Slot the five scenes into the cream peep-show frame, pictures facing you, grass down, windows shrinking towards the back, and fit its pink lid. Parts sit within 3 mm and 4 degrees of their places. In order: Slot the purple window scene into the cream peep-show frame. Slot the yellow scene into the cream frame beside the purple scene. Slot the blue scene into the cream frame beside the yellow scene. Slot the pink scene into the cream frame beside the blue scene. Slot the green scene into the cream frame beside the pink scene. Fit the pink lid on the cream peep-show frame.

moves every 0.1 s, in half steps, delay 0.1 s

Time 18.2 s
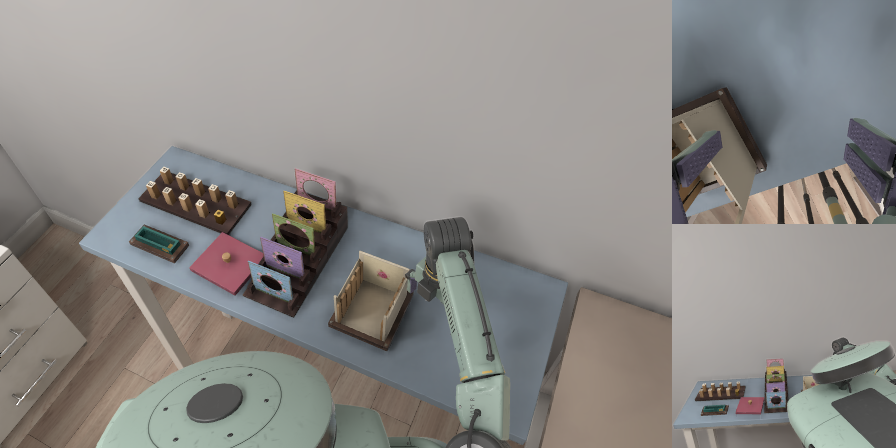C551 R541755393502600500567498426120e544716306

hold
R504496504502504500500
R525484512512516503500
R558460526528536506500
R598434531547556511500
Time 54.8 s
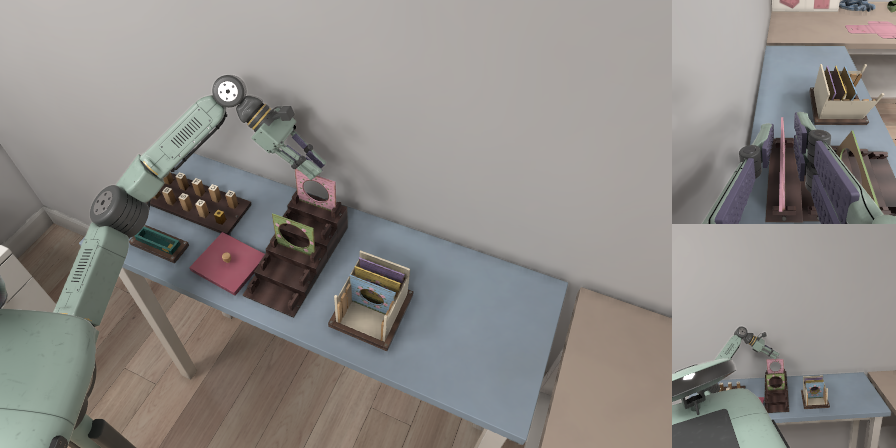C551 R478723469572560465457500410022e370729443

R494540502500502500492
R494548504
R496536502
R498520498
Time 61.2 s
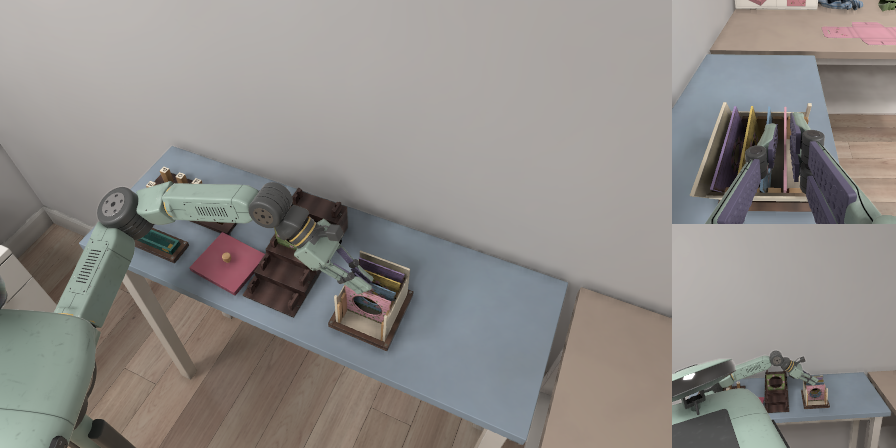C551 R503741403572560465457500410013e374730442

R433464571
R429480577500500502500
R427486581500500504500
R429492579
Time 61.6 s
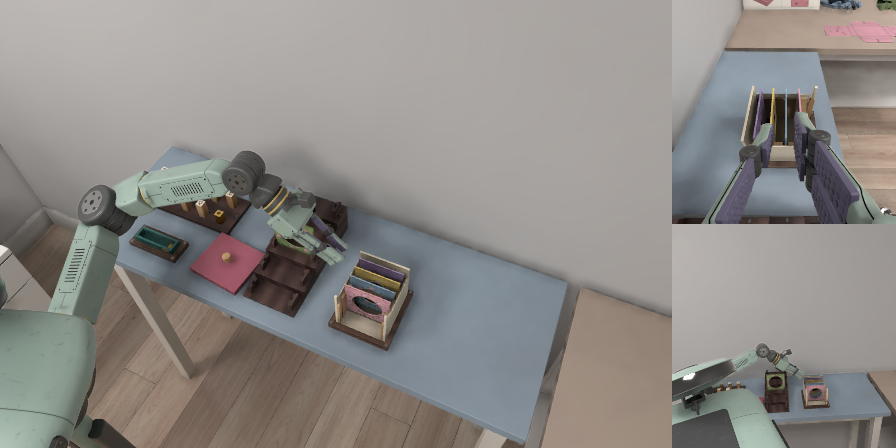C551 R487732418571562466457500410022e362730444

R429494579502502504500
R429500579
R429502577
R440506564500500502500
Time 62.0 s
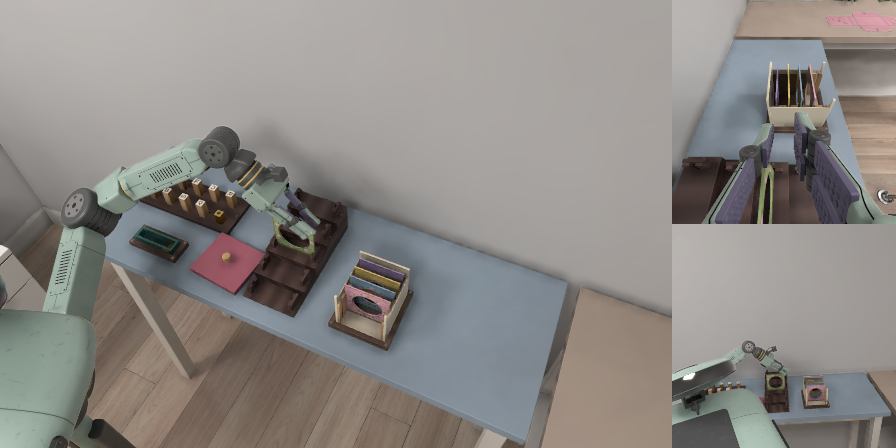C551 R473731434570563466456500410022e351733446

R457506547
R478506526
hold
hold
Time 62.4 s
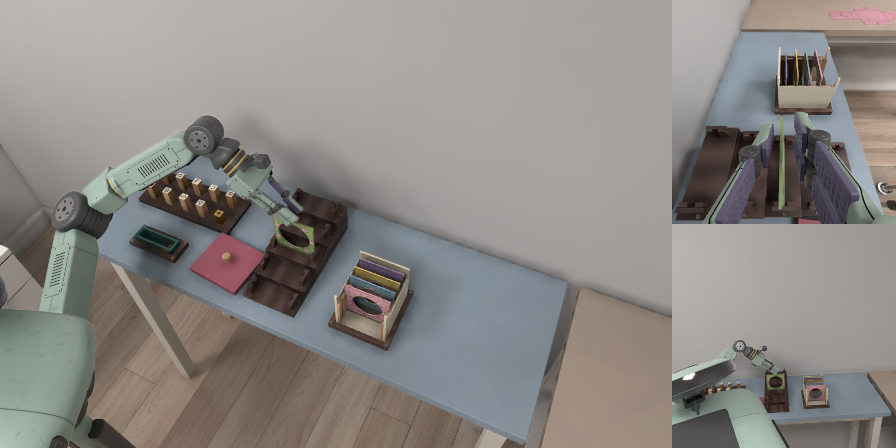C551 R465732443569563466456500410022e345736446

hold
hold
hold
R498520502
R494540502502500502492
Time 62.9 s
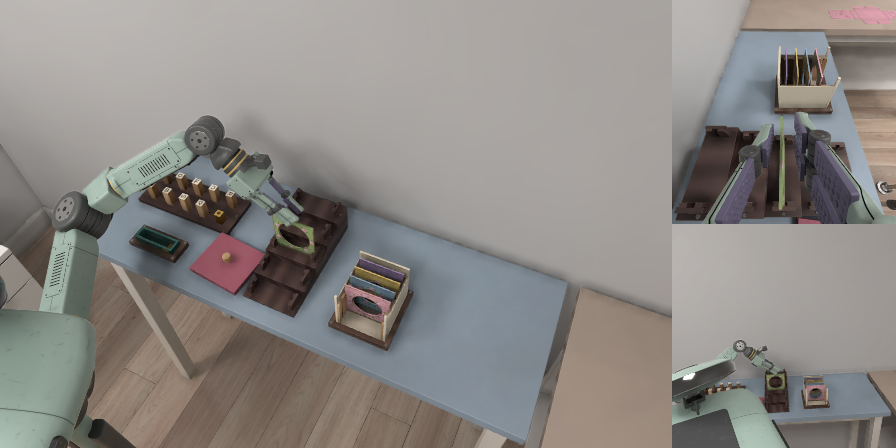C551 R465732443569564466456500410022e345736446

R494548502
R496536500500500500500
R498522502
hold
